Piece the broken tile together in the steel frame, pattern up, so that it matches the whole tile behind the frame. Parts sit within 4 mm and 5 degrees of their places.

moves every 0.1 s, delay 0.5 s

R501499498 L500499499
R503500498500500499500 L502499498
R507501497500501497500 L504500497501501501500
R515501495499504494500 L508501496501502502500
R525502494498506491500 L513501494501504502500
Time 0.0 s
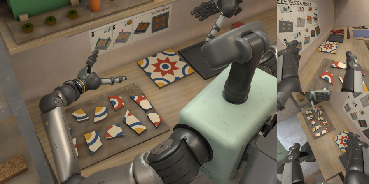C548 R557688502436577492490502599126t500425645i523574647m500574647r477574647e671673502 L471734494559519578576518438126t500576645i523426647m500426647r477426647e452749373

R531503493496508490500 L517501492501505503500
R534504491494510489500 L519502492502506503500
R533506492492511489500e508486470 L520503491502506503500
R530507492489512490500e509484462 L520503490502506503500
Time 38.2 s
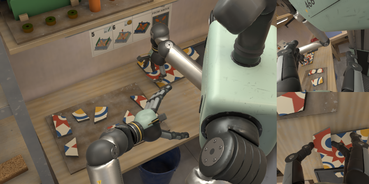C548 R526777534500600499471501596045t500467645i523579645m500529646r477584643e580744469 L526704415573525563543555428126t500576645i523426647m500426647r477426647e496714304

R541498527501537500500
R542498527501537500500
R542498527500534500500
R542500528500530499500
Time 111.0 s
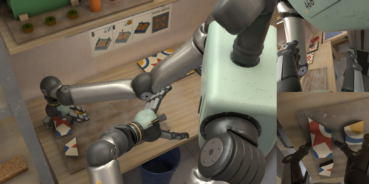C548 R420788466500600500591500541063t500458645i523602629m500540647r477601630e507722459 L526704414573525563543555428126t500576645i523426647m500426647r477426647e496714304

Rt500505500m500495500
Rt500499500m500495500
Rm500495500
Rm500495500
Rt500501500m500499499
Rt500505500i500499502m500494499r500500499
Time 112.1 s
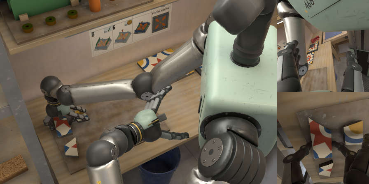C548 R420788466500600500591500541053t500461645i523603629m500532647r477601630e508722459 L526704414573525563543555428126t500576645i523426647m500426647r477426647e496714304

R502481500500499500500i500496503r500497502
R507482503500494500500i500496502r500493504
R514485509499488500500
R529488520499482500500
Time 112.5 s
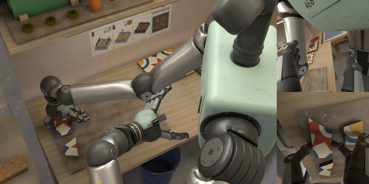C548 R420786466500600500591500541050t500463645i523594636m500531646r477593637e508722460 L526704414573525563543555428126t500576645i523426647m500426647r477426647e496714304

R543491528499476500500i500495503r500496502
R550495534499471499500i500494504r500496502
R551497536499468499500
R551498536499467499500
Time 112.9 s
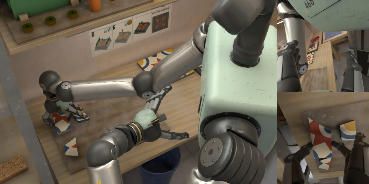C548 R421780467500600500590500545050t500463645i523590640m500530646r477589640e509723462 L526704414573525563543555428126t500576645i523426647m500426647r477426647e496714304

R551499535500467500500i500501499r500498501
R551499535500467500500
R550498536499467499500
R551498537499467499500i500499500r500498500
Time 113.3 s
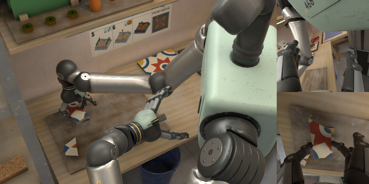C548 R439776481500600500564500577050t500463645i523584643m500530646r477581644e530736475 L526704415573525563543555428126t500576645i523426647m500426647r477426647e496714303

R550498536500467500500
R550498536500467500500i500497501r500499500e525505486
R550498536500467499500i500496502
R550499536500467499500
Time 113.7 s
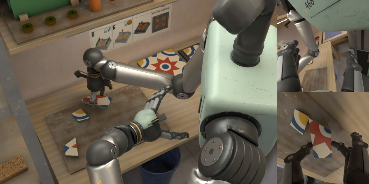C548 R462776497499600500519500598050t500463645i523583643m500530646r477579645e549742476 L526704415573525563543555428126t500576645i523426647m500426647r477426647e496714304

R549498536500467500500
R550498537501467500500
R550498537501467499500
R550498537500467499500
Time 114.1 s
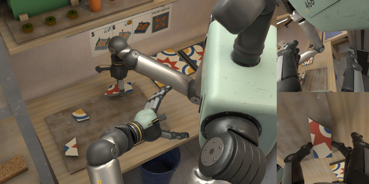C548 R485776514499600499469500595050t500463645i523581644m500530646r477578645e562745470 L526704415573525563543555428126t500576645i523426647m500426647r477426647e496714304

R550497538500467500500
R549498538500467500500
R550498538501467499500
R550498538501467499500
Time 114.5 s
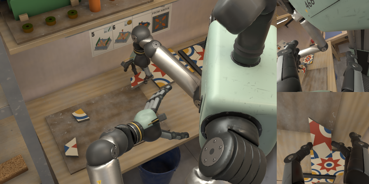C548 R507776530499600500427500568050t500463645i523578645m500530646r477578645e565745465 L526704415573525563543555428126t500576645i523426647m500426647r477426647e496714304

R551497538500467500500
R551497538500468500500
R551497539501470499500
R550497538501476499500
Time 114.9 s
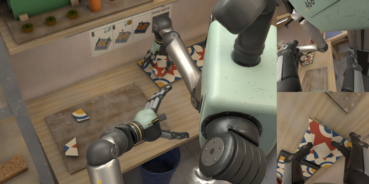C548 R527776544499600499405500530050t500463645i523578645m500530646r477578645e561745466 L526704415573525563543555428126t500576645i523426647m500426647r477426647e496714304

R551498538501481499500
R551501538501488499500
R550506536500494499500
R543511531
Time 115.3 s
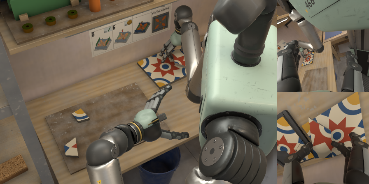C548 R552777563499600499403499475050t500463645i523578645m500530646r477578645e558743480 L526704415573525563543555428126t500576645i523426647m500426647r477426647e496714304

R534513525
R523510516
R512505508
R504501503
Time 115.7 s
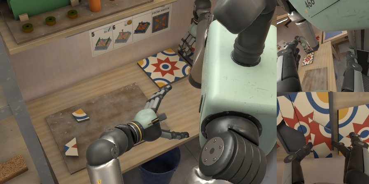C548 R575778579500600499412499452050t500463645i523578645m500530646r477578645e565738496 L526704415573525563543555428126t500576645i523426647m500426647r477426647e496714304

R501499500501500500500
hold
hold
hold
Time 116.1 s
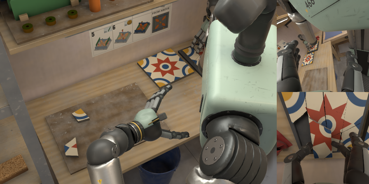C548 R588784589499600499413499451050t500463645i523578645m500530646r477578645e572734503 L527704415573525563543555428126t500576645i523426647m500426647r477426647e496713303

hold
hold
R500498498
hold
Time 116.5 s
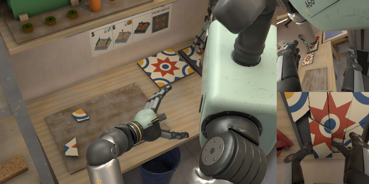C548 R588784589499600500413499451050t500463645i523578645m500530646r477578645e572734503 L526704415573525563543555428126t500576645i523426647m500426647r477426647e496713303

R500499498
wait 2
R502500501499500500500
R503502502498500501500
R503502501
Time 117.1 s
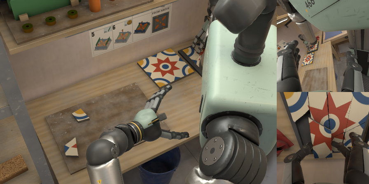C548 R588784589500600500413499451050t500463645i523578645m500530646r477578645e572734503 L526704415573525563543555428126t500576645i523426647m500426647r477426647e496713303

R502502500
R501504499
R500504498
R497502497
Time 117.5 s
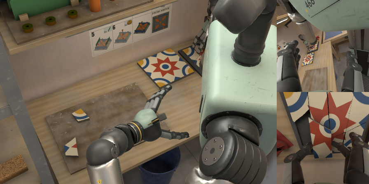C548 R588785590499600498413498451050t500463645i523578645m500530646r477578645e573734504 L526704415573525563543555428126t500576645i523426647m500426647r477426647e496713303

R496500497500499501500
R499500498498499504500
R502501499496500508500
R504502500495500509500t500510498m500488498
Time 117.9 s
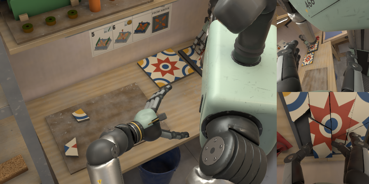C548 R588787590499600498413498451050t500463645i523578645m500530646r477578645e573733505 L526704415573525563543555428126t500576645i523426647m500426647r477426647e496713303

R504502500495500509500
R503500500497500507500
R502500500498500504500
hold
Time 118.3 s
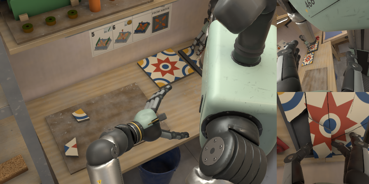C548 R587788589492600495414491450050t500463645i523578645m500530646r477578645e572732507 L526704415573525563543555428126t500576645i523426647m500426647r477426647e496713303

hold
hold
R502499499
R503499499
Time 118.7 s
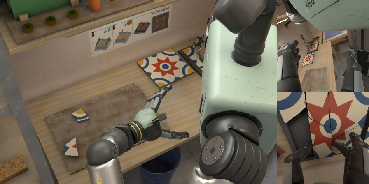C548 R588789590482598489415479451050t500464645i523578645m500531647r477578645e572729512 L526704415573525563543555428126t500576645i523426647m500426647r477426647e496713303

R503499499
hold
hold
hold
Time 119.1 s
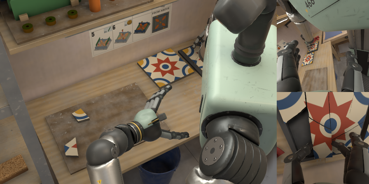C548 R588789590482598489415479451050t500464645i523578645m500531647r477578645e572729512 L526704415573525563543555428126t500576645i523426647m500426647r477426647e496713303

Rt500504500m500493499
R501498499t500499500m500499500
Rm500501500
R501497499
Rt500499500i500502499m500502500r500502499
Rt500497500i500513493m500506500r500512494
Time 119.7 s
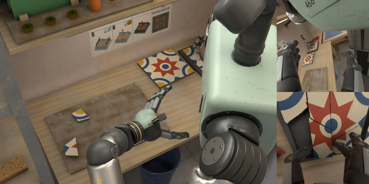C548 R588789590482598489415479451050t500464645i523578645m500531647r477578645e572729512 L526704415573525563543555428126t500576645i523426647m500426647r477426647e496713303

R500498499t500498500i500515491r500517491
Rt500499500i500515491r500514492
Ri500513491r500513491
Ri500510492r500509493
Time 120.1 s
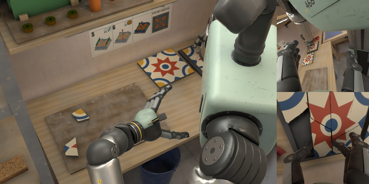C548 R588789590482598489415479451052t500462645i523578645m500532647r477578645e572729512 L526704415573525563543555428126t500576645i523426647m500426647r477426647e496713303

R501498499r500507494
R501493498i500503497
R500486498501500500500i500504496r500502498
R495480494503500496500i500503498r500503497
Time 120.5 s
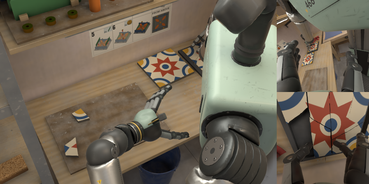C548 R588789590482598489415479451059t500461645i523594636m500537647r477593637e572729512 L526704415573525563543555428126t500576645i523426647m500426647r477426647e496713303

R488477487504501493500
R474479475505502491500i500504497
R461484464505504491500i500502498
R455492457504509493500r500504496
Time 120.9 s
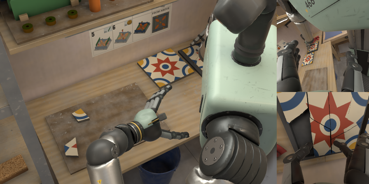C548 R588787590482598489415479451059t500461645i523599632m500537647r477600632e572729512 L526704415573525563543555428126t500576645i523426647m500426647r477426647e496713303

R455498455503514495500i500501499
R455501456501521498500
R455502456500526500500
R456501456499529501500
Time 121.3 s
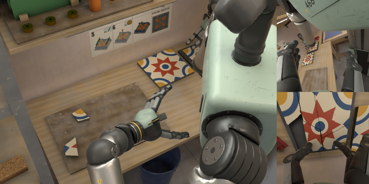C548 R578777580495600497412494453059t500461645i523602629m500537647r477600632e562737498 L526704415574525563543555428126t500576645i523426647m500426647r477426647e496713303

R456501456499530502500
R456501456500530501500
R456501455500531501500
R457500456499531501500
